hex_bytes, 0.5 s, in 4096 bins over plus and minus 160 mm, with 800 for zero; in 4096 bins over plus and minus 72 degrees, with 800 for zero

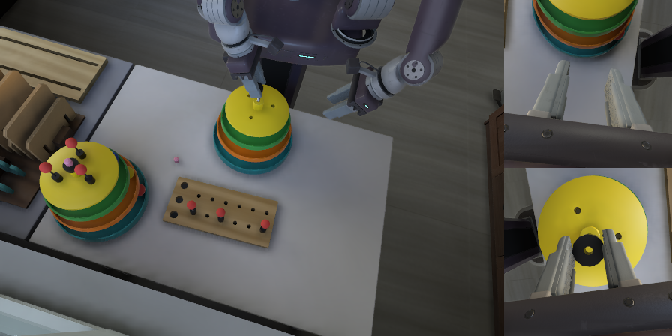R 62 630 526, 38 92 -8, -24 1 -97, 33. L 251 642 486, -51 84 16, 30 0 95, 40. Base. Camera 887, 7 90 43, 100 -8 0

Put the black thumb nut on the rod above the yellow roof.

85D7F1852800800800C6080080080080080080091F800800800
